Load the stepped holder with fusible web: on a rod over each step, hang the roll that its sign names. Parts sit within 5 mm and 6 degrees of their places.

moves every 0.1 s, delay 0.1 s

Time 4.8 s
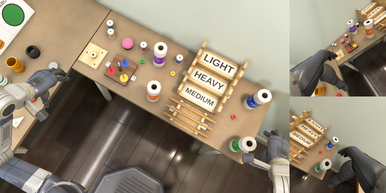C576 R598707259500600500550500586096t515488623i521606624m504606625r487607622l472604602e605704179 L423707309500600500450500414096t515512623i521394624m504394625r487393622l472396602e373712252

R500515498e500516501 L499514499e500516502
R500509499e499510502 L500508498e501510502
R500503499
hold
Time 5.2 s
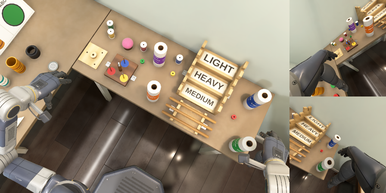C576 R598713259500600500550500586096t515488623i521606624m504606625r487607622l472604602e604711179 L423712309500600500450500414096t515512623i521394624m504394625r487393622l472396602e373719252

L500500499
hold
hold
R504502502503501503500t500505501i500495501m500494500r500494500l500496502 L511503497501500500500t500495501i500505501m500506500r500506500l500504502
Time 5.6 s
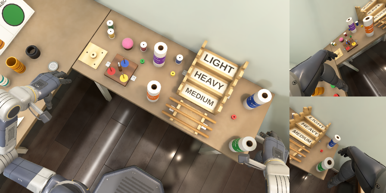C576 R598713259500600500550500586096t515488623i521606624m504606625r487607622l472604602e604711179 L423712309500600500450500414096t515512623i521394624m504394625r487393622l472396602e373719252

R508503505506502506500t500512501i500488501m500488500r500488500l500491505 L524508494502500499500t500489501i500512501m500512500r500512500l500509505
R513505509509504509500t500508501i500493501m500489500r500489500 L536512492502500499500t500488501i500513501m500512500r500512500
R516505512512505512500t500505500i500496500m500495500r500495500 L544514490502500498500t500487500i500511500m500512500r500512500l501506503e507503511
R518504513513505513500t500503500i500499500r500498500 L548515489503500498500t500488500i500511500m500512500r500512500l501509503
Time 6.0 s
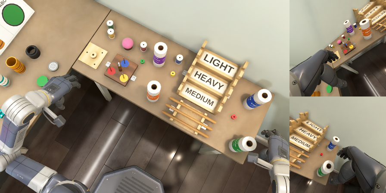C576 R602714263489599511554497584083t515498624i521596626m504595625r488595622l472596607e605716179 L435716307501600502450502414078t515500624i521408626m504406625r488406622l472404607e375721255

R518503513513504513500t500509501i500495500m500499500 L549516488503500498500t500488500i500511500m500512500r500512500l501510502
R517504514513504513500t500502500i500500499 L549516489503500498500t500488500i500511500m500512500r500512500l500511501
R517505514513505513500t500508500i500497500m500497500 L548516489503500498500t500489500i500512500m500512500r500512500l500512500e515495521
R517506514512505513500t500497499i500501500m500499500 L548516489503500498500t500490500i500512500m500512500r500512500l500512500
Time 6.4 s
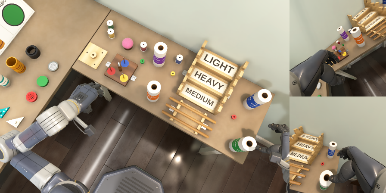C576 R609716270471591530561493579076t515503625i521593625m504594625r488594622l472595607e604726178 L457723303504600507450508414049t515485624i521421626m504421625r488421622l473417609e379722262

R517506514512505513500 L548515489503500498500t500491500i500512500m500512500r500512500l500512500
R517508514513505512500t500495500i500501500 L548515489503500498500t500491500i500506500m500505500r500505500l500505500
R516511513513505512500e493524500 L548516489503500498500t500497500i500504500m500504500r500504500l500505500e531489528
R515514513513505513500e492524500 L548515489502500498500t500496500m500502500l500504500e535488527
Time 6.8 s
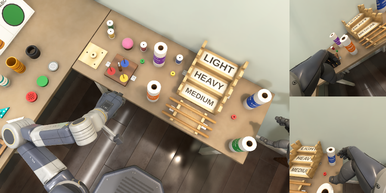C576 R616719277458576549568491573078t515501624i521593625m504593625r488594622l472595607e602736180 L478730299506599511450512414025t515474625i521434626m504433625r488433622l473429609e389718273

R515516513513505513500 L547515489502500498500t500498499i500503499e540490527
R514518513513505513500 L548516490503500498500t501491498i500506498m500503499e544490525
R513519512513505512500 L548516490503500498500t500499500i500500499m500501500
R512520511513505512500 L547515490503500498500i500498501
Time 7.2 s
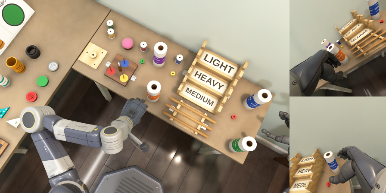C576 R623725284448556565575492566078t515500625i521593625m504593625r488594622l472595607e598746180 L500738295508599514450517415016t516468623i521439624m504436625r488435622l473433609e406713285

R512522511513505513500 L547515489503500498500i500497501m500499500
R510523511513505513500 L547515489503500498500e553499511
R509524510513505512500 L548515490e552499507
R508524509513505512500 L547515490502500498500e553502502
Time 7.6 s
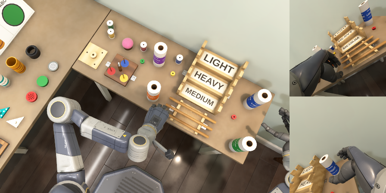C576 R628734290445531578581495559078t515500625i521593625m504593625r488594622l472595607e591758182 L521744291510598518451521415020t515471624i521436625m504436625r488435622l473433609e429711292

R507523509512504512500 L544515490503500498500e548503499
R505518507509503510500 L534511492
R503513504506503507500 L523507494502500499500
R500505501504502503500 L511503497
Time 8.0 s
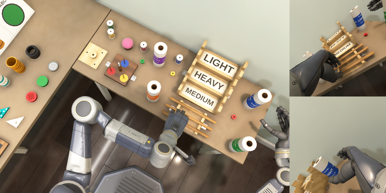C576 R632743294446509584584500554078t515500625i521593625m504593625r488594622l472595607e584766185 L539750287512597521451524416020t515471624i521436625m504436625r488435622l473433609e450712292

L502501499500500499500
R498498500500500500500
hold
L499499499
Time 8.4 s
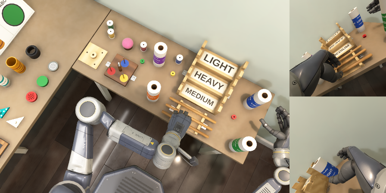C576 R632744294447507585585500553078t515500625i521593625m504593625r488594622l472595607e582767186 L541751287512597522452525416020t515471624i521436625m504436625r488435622l473433609e453713292

R499499499 L499499499
R498498498 L498499499
L498498499
hold
hold
